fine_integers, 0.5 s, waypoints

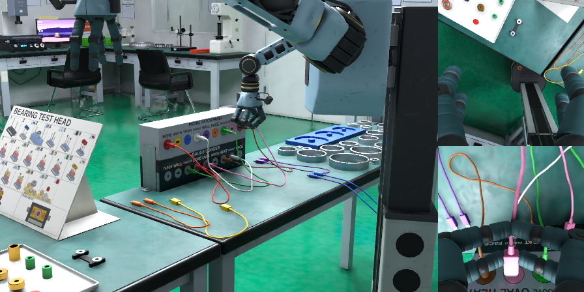R 333 -546 149, 0 0 -100, 52 86 0, 0, tips 19 -5 108, 19 6 108, -19 13 107, -19 -13 107. L 523 226 442, 0 0 -100, 0 -100 0, 112, tips 19 66 131, 19 -66 131, -19 -66 131, -19 66 131. Base. Camera 69 1251 538, 19 -95 -24, -98 -20 0
33312,-54552,14884,8431,30232,-66,0,1856,-468,10773,1857,614,10791,-1857,1305,10691,-1857,-1292,10688,52272,22583,44212,-31407,-16,36,11170,1859,6610,13104,1857,-6607,13104,-1857,-6607,13104,-1857,6614,13101,0,0,0

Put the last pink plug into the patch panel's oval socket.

34586,-55241,12709,7897,30247,-268,0,1857,960,9367,1857,-1444,8467,-1857,-795,8655,-1857,826,8651,52196,22610,44238,-31414,-19,36,11170,1859,6610,13104,1857,-6607,13105,-1857,-6607,13104,-1857,6614,13101,18,-11,4
